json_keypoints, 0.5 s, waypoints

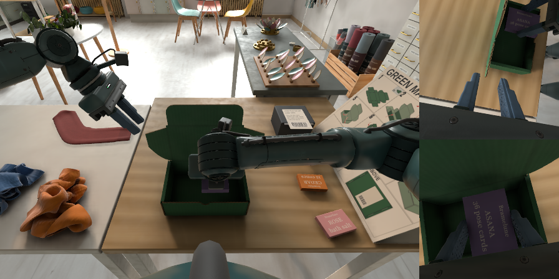R 438 -14 103, 49 0 -87, 0 -100 1, 66. L 509 181 207, 1 -50 -86, -100 -1 0, 30. Base. Head 0 43. Camera 112 0 527, 73 0 -68, 0 -100 0
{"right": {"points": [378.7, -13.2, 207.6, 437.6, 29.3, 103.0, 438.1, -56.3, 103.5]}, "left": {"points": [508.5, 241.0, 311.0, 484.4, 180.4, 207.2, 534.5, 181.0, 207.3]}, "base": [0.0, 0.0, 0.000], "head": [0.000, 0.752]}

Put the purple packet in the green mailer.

{"right": {"points": [379.7, 12.3, 132.3, 438.7, 53.2, 28.0, 439.4, -27.7, 28.0]}, "left": {"points": [508.2, 241.0, 311.6, 484.2, 180.3, 207.8, 534.3, 181.0, 207.9]}}
